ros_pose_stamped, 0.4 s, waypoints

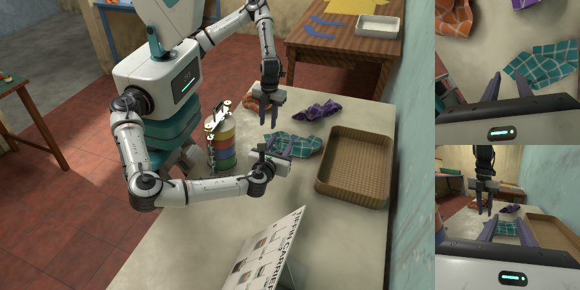R 518 -41 157, 6 98 -18, 100 -7 0, 51. L 414 153 66, 1 0 -100, 98 -18 1, 39. Base. Camera 661 -837 855, -33 67 -66, 92 39 -6
right_pose: {position: {x: 0.5176, y: -0.0407, z: 0.1566}, orientation: {x: -0.560, y: -0.525, z: -0.468, w: 0.438}}
right_gripper: {position: 0.0509}
left_pose: {position: {x: 0.4141, y: 0.1529, z: 0.0658}, orientation: {x: 0.767, y: 0.642, z: 0.005, w: 0.004}}
left_gripper: {position: 0.0391}
base: {forward: 0.0000, left: 0.0000, turn_left: 0.000}

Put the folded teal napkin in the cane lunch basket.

right_pose: {position: {x: 0.5176, y: -0.0406, z: 0.1565}, orientation: {x: -0.560, y: -0.525, z: -0.468, w: 0.438}}
left_pose: {position: {x: 0.4087, y: 0.1514, z: 0.0127}, orientation: {x: 0.807, y: 0.590, z: 0.008, w: 0.007}}
